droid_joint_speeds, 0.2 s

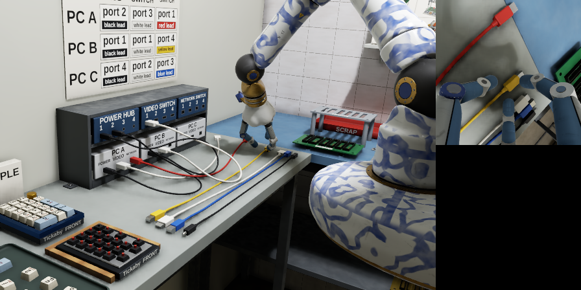R joints 35 42 24 109 109 -47 8, 485 -242 32, 0 -49 -87, -85 -46 26, 36, tips 0 -26 147, 23 13 147, -22 13 147. Torso joints 510. Base. Camera -35 862 383, 50 -82 -29, -84 -54 6

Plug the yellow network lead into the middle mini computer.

[0.86, 0.03, 0.49, -0.21, 0.93, 0.19, -1.31, 0.75, 0.000, 0.000, 0.000, 0.000, 0.000, 0.000, 0.000, 0.000, 0.000, 0.000, 0.000, 0.000, 0.00]
